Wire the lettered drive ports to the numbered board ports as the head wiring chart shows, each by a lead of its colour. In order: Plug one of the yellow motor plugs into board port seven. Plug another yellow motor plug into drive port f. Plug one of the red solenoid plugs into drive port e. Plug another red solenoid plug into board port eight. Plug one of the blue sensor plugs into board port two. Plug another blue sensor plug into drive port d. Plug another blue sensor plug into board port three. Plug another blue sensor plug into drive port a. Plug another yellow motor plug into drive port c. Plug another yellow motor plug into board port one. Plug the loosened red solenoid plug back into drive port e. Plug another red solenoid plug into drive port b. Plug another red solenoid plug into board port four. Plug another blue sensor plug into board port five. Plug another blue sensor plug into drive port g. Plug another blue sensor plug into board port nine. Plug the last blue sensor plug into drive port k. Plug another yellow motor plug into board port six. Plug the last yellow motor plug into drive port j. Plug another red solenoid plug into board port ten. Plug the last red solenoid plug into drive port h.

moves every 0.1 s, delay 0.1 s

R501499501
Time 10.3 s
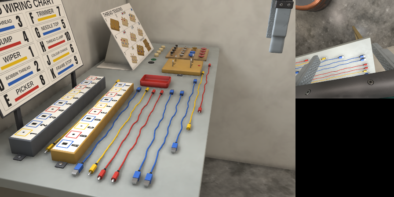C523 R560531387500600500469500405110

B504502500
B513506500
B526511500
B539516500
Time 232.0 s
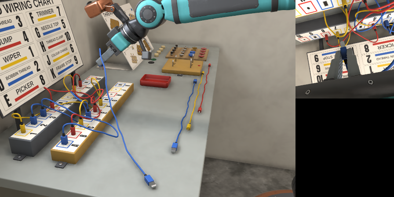C523 R462566475429568517476500403011

R446524470499501501500
R444543483
R446549493499501501500
R454547500
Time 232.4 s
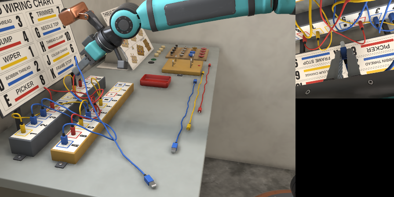C523 R441576465429568518475499403011

R463542504
R474533505
R483525504
R491514503
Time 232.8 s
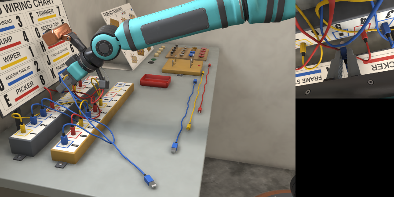C523 R430589467429568518475499403011

hold
hold
R501499500
hold
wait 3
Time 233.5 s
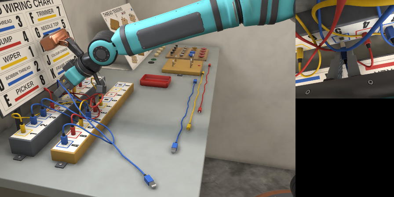C523 R429591467429568518475499403011

R501498501
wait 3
R501501500
R502503500
R502505500
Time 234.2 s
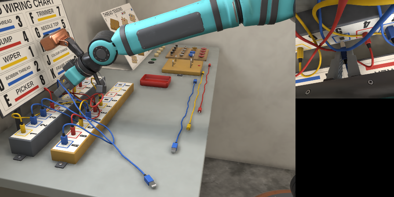C523 R429591467429568518475499403011

R501506500
R501507500
R501508500
R501508500
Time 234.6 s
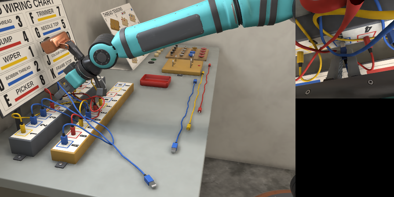C523 R429593467429568518475499403011

R501509500
R501511500
R501511500
hold
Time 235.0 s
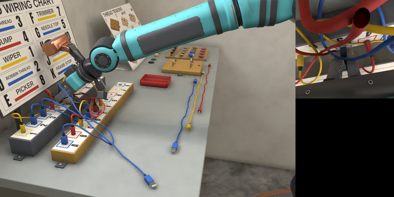C523 R429595467428567518475499403011

hold
R501501501
R501498501
R501497501
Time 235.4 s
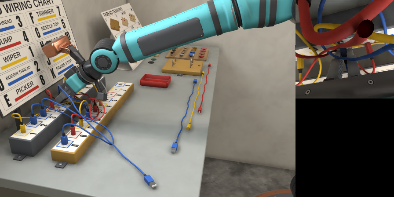C523 R429596467429568518475499403011

hold
hold
R501497500500500501517
hold
